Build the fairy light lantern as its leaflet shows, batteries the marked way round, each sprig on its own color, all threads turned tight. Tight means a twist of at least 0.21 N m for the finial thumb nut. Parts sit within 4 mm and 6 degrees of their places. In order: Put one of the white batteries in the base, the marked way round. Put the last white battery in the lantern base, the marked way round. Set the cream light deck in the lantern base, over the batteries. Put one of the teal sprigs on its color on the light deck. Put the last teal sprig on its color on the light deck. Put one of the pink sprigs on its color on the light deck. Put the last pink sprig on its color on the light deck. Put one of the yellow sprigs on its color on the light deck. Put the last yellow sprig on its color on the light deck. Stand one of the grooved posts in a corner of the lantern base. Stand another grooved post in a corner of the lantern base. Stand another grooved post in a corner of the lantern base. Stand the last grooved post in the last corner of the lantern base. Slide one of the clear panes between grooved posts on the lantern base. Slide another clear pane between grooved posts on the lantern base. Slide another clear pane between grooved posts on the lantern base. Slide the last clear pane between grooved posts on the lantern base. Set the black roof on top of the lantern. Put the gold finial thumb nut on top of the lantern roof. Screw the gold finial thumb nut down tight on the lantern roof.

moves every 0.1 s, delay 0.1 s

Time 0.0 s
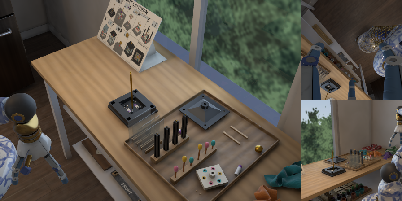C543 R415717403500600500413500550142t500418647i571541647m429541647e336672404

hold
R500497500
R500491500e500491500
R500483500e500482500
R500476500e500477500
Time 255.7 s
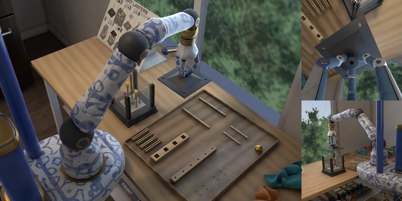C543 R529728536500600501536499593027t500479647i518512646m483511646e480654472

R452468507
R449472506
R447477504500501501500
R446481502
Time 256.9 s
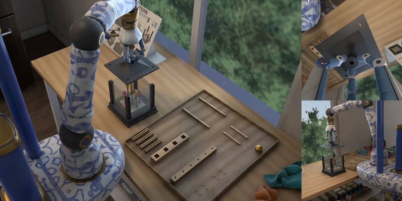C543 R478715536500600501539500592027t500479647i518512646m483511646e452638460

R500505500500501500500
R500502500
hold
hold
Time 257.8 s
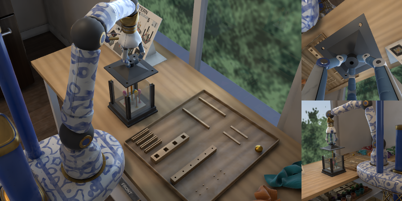C543 R478718536499600500541500591027t500479647i518512646m482511646e452638461

R500507500
R500506500
hold
hold
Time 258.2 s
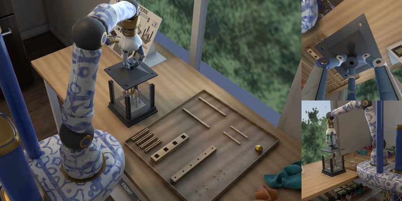C543 R477722536498600500541500591027t500479647i518512646m482510646e453638461

hold
hold
R500504500
R500509500
R500514500
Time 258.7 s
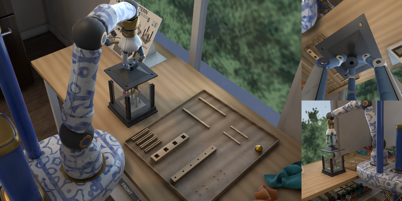C543 R477723536498600500541500591027t500479647i518512646m482510646e453638461

R500517500
R500518499
R501515500
R500512500
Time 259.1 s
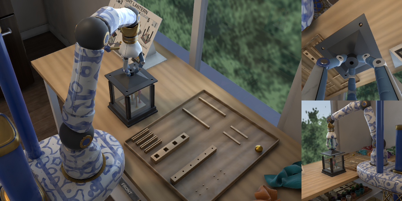C543 R477730536498600500541500591027t500479647i518512646m482510646e455639463

R500509500
R500506500
R500505499t499516492i481486488m516490491
Rt499516492
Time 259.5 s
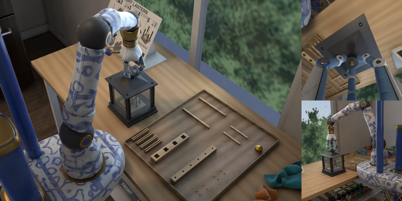C543 R477734536498600500541500591027t500479647i518512646m482510646e456640465

Rt499516492
Rt499516492
Rt499516493
R500500500t499512495i485489492m512493494
Rt500504499i495496498m504497499
Rt500499500i500501500m499500500
Rt500499500i501501500m499501500
Rt500499500i501501500m498501500
Rt500498500i502501500m498501500
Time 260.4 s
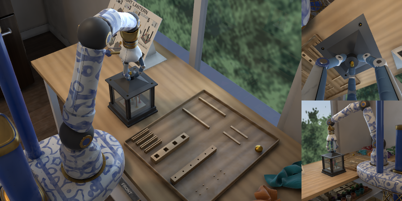C543 R477735536498600500541500591031t500476647i520513647m481512647e456640465

Rt500495500i505502500m495503500
Rt500493500i506503500m493504500
Rm494503500
Ri503501500
hold
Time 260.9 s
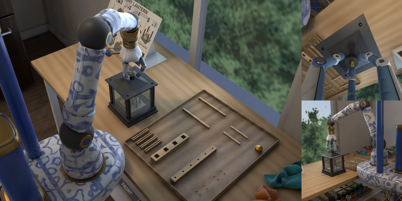C543 R477735536498600500541500591044t500470647i525516647m475515647e456640465

hold
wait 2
R500494500
R500489500t500502499i498499499m501499499
R500487499i499499500m501499500
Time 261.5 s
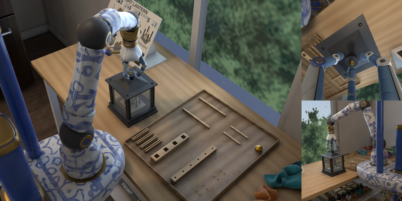C543 R477733536498600501541500591046t500469647i527516647m473515647e456640464

R502487500
R509489501
R518493501
R530496499500499500500
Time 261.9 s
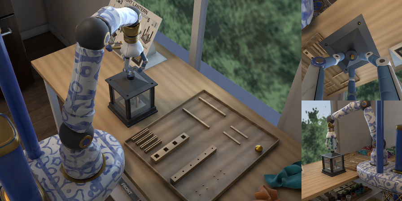C543 R480729536498600501541500591043t500471646i526515647m474515647e455639463

R540498497500498500500e520507502
R548503494500498500500
R553507490500498500500
R553511487500498499500
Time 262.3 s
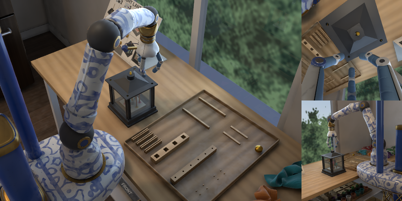C543 R500729533498600500538501592043t500471646i526515647m474515647e465643465

R552514484500498499500
R550518482501498499500
R549520481501498499500
R547521480500497499500
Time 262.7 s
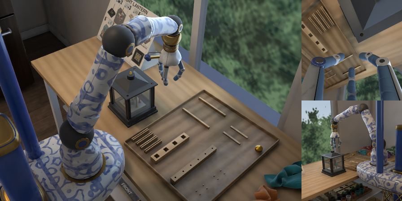C543 R519735527498600501536500593043t500471646i526515647m474515647e473646465

R547522480500497499500
R547523481500497499500
R547523481500498499500
R547523481500498499500
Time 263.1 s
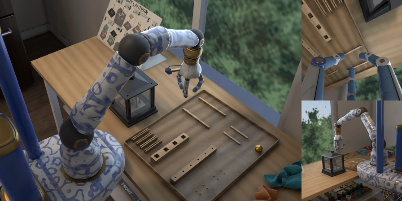C543 R541746517498600500532501595043t500471646i526515647m474515647e487656464

R547523481500497499500
R547523483500497498500
R548523484501498498500
R548523486501498499500
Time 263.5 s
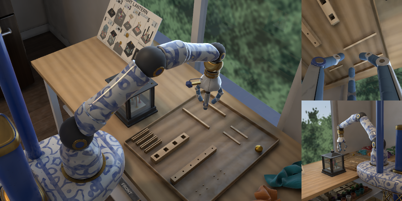C543 R558754510499600500528501596043t500471646i526515647m474515647e496664464

R548522487500498499500
R543519491
R535515494500499499500
R524511496
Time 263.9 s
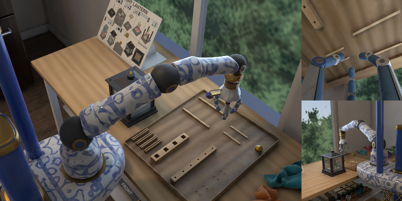C543 R577763505499600500526501597043t500471646i526515647m474515647e508682465

R515507498
R507503500
hold
hold
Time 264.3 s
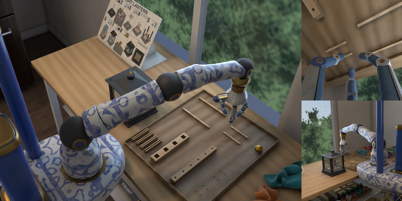C543 R583766504499600500525500597043t500471646i526515647m474515647e511693467

hold
B500497500
B500489500
B500476500
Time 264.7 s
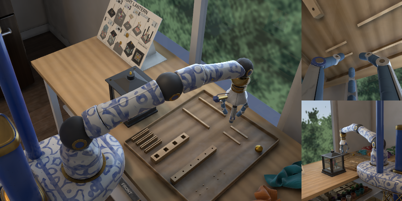C543 R583766504500600500525500597043t500471646i526515647m474515647e512693467

B500465500
B500456500
B500451500
B500449500
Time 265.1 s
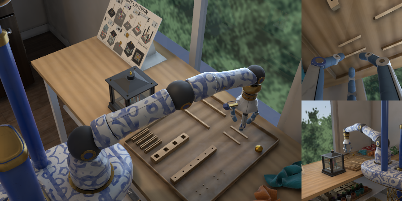C543 R592766491500600500525500597043t500471646i526515647m474515647e520693456

B500451500
B500456500
B500464500
B500476500
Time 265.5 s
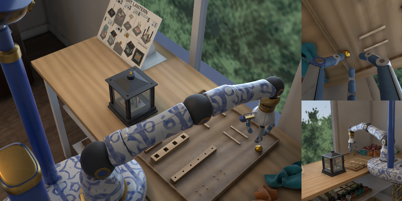C543 R605766474499600500525500597043t500471646i526515647m474515647e534693437

B500489500
hold
hold
hold
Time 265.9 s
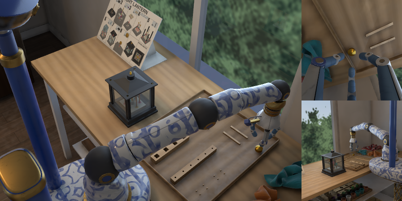C543 R607766472499600500525500597043t500471646i526515647m474515647e536693435

hold
hold
R500502500
R499505500
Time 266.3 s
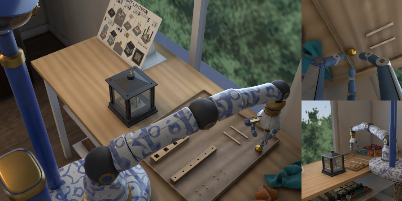C543 R607766472500600500525500597043t500471646i526515647m474515647e536693435

R498512501
R498516501
R499516501500499499500
R500510500
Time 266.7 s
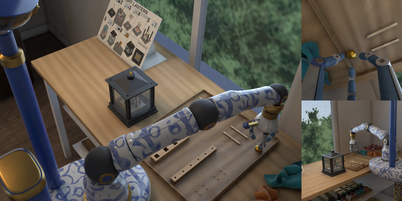C543 R606771473500600500525500597043t500471646i526515647m474515647e536693435

R499505500500500500500
hold
hold
hold
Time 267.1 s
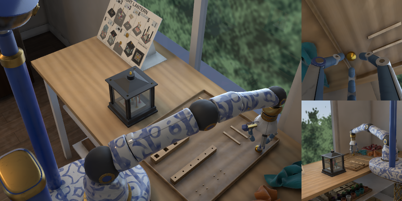C543 R606773473500600500525500597043t500471646i526515647m474515647e536694435

R501505500
R501510501
R501514501
R501516501
R500515500
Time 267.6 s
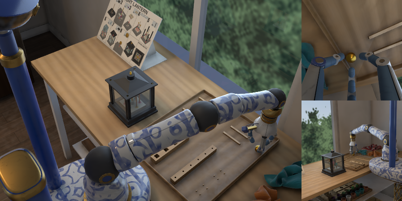C543 R607777473500600500525500597043t500471646i526515647m474515647e537696436

R500512500
R500506500
hold
R500500500
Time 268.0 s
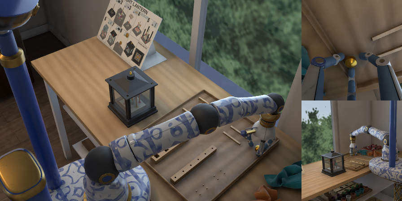C543 R607782473500600500525500597043t500471646i526515647m474515647e537699436

Rt500502501i497498500m503499500
Rt500504501i495497500m504498500
Rt500504500i495497500m504498500
Rt500506500i495497500m504497500
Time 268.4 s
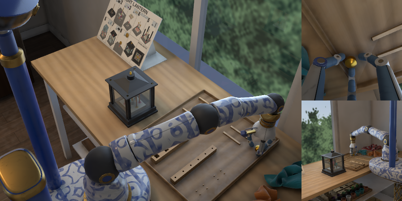C543 R607782473500600500525500597037t500473647i523513647m477513647e537699436

Rt500506500i495497500m504497500
Rt500505500i495497500m504497500
Rt500506500i495497500m505498500
Rt500500499i495497500m500500499
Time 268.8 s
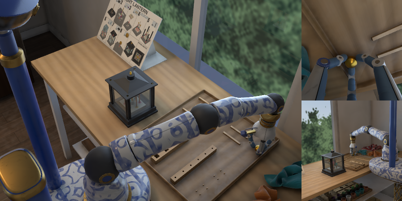C543 R607782473500600500525500597026t500479647i517510647m480511647e537699436

Rt500502499i498499499m503498499
Rt500506497i493496496m507495496
Rt500510496i490494494m512493495
Rt500509497i491495495m511494496
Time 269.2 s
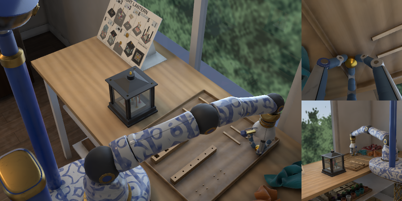C543 R607782473500600500525500597024t500480647i516509647m481511647e537699436

Rm510494496
hold
Rt500507497
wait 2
R500494500
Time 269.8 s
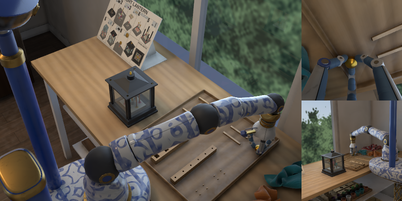C543 R607782473500600500525500597024t500480647i515509646m481511647e537699436

R500488500
R497477500500496500500
R492468500500492500500
R480462502500487500500t500508497i490495496m511493495
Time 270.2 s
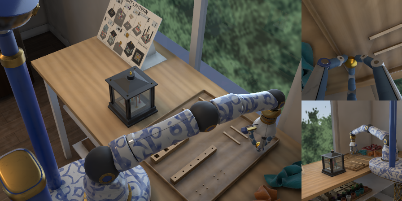C543 R605773473500600500519500598024t500480647i515509646m481511647e536693435

R468461506500483500500t500509496i489494495m512492494
R460464510500481500500t500510496i488494494m514491493
R457469514500480500500
R456475518500480501500
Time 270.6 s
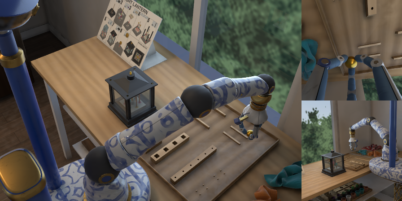C543 R590759477501600500493500600023t500480647i515509646m481511647e527672432

R457479520500480501500
R460482522499480501500
R461483524499480501500
R462484524500480501500
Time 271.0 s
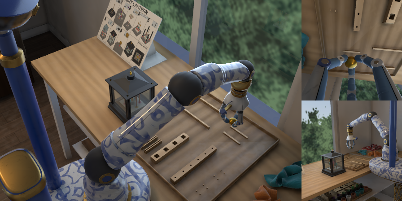C543 R575752485501600500469501595023t500480647i515509646m481511647e520664432

R463484524500480501500
R464485524500480501500
R465486524500480501500
R465486523500481500500
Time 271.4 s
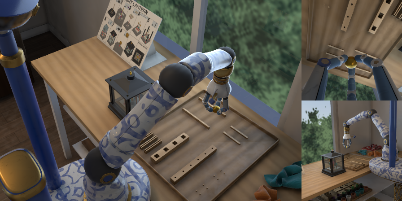C543 R560746495500600500442500582023t500480647i515509646m481511647e514658434

R465486524500481500500
R465487524500480501500
R466487523500480501500e493498506
R465486522500480500500e493497506
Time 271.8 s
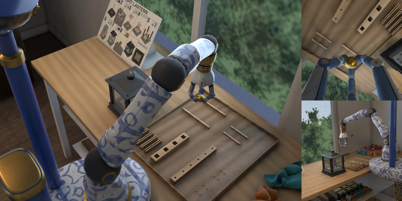C543 R546740506500600500422500562023t500480647i515509646m481511647e509656437

R464487522500480500500
R463487521500481501500
R462487521500481501500
R461487520500480500500
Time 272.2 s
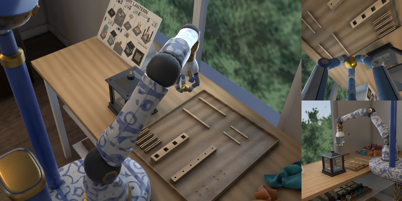C543 R531735515500600499407500537023t500480647i515509646m481510647e505654440

R460487520500480500500
R459487520500480501500
R458487519500481501500
R456487518501481500500
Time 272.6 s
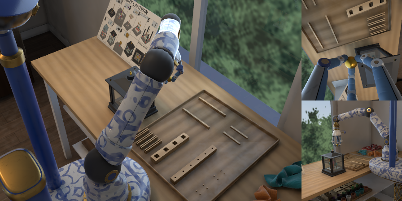C543 R514729524500600499400500509023t500481647i515509646m481510647e501654445

R453487517501480500500
R450487517500480501500
R449488516500481501500
R453490513500484500500
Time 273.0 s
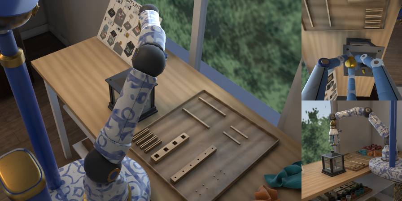C543 R494724532500600500402500480023t500481647i515509646m481510647e495654450

R459491510500487500500
R471495506500491501500
R482500504500494501500
R492505501
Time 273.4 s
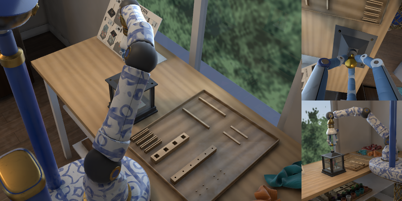C543 R478721536500600499407500463023t500481647i515509646m481510647e489655456

R497507501
R500506500
hold
hold
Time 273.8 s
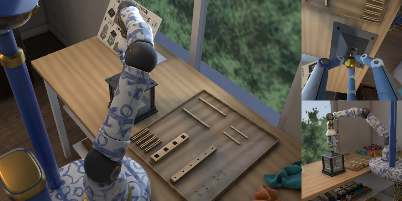C543 R477724536500600499407500462023t500481647i515509646m481510647e490656456

R500500500
R500500500
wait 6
R501502499
R501506498501500499500
R501508498
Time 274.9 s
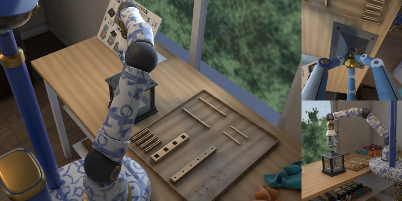C543 R477725536500600499407500462023t500481647i515509646m481510647e490656456

R501508498
R501507499
R501506500
R500504500
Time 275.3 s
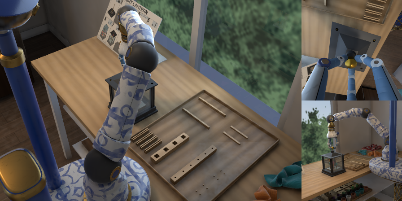C543 R478728535501600500407501462023t500481647i515509646m481510647e490655456

hold
hold
R500499500
R500495500
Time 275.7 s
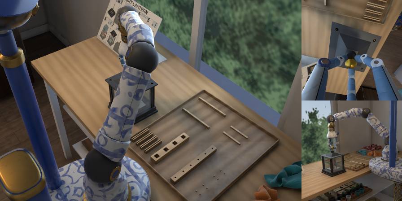C543 R478728535501600501407501462023t500480647i515509646m481510646e490655456

R500489500
R500483500t499510496i489494495m514493494
R500485500
R500489500
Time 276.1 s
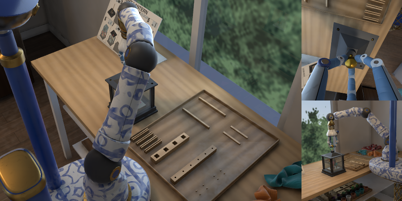C543 R478723536501600500407501462023t500481647i515509647m481511647e489655455

hold
hold
hold
R500502500
R500505500
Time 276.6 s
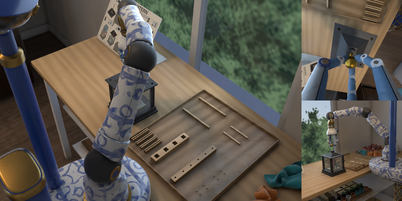C543 R478722536501600500407501462023t500481647i515509647m482511647e489654455

R500506500
R500505500
R500503499
R500502499
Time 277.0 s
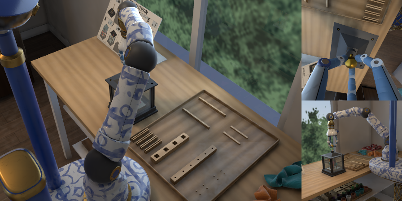C543 R478724536501600500407501462023t500481647i515509647m482511647e489655456

hold
Rt499510496i489494494m513491493
hold
hold
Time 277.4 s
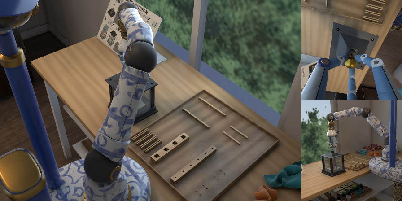C543 R478724535501600500407501462023t500481647i515509647m481511647e489655455

hold
R501502501
R501505501
R500507500
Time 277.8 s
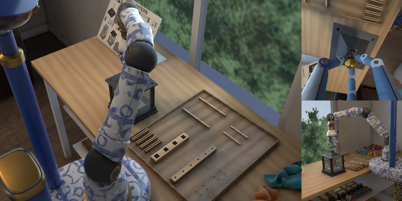C543 R478725536501600500407501462023t500481647i515509646m481511647e490655456

R500508500
R500507500
R500506500
hold
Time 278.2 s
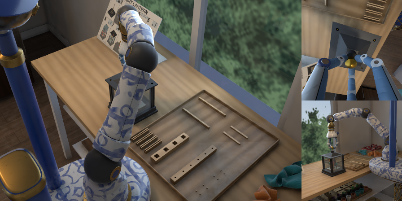C543 R478728536501600500407501462023t500481647i515509646m481511646e490656456

hold
hold
R500500500t499514493i484492491m519488489
R500502501t499515493i482491490m520487488
R499502502t499515493
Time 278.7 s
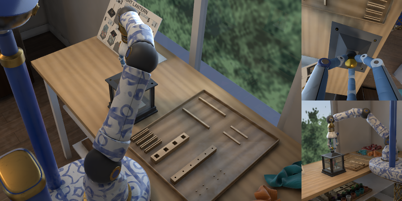C543 R478729536501600500407501462023t500481647i515509646m481511646e490656456

R499502502499504501500t499514493m520487489
R499501502500523501500
R500500502500543500500e493497500
R500500501500554499500
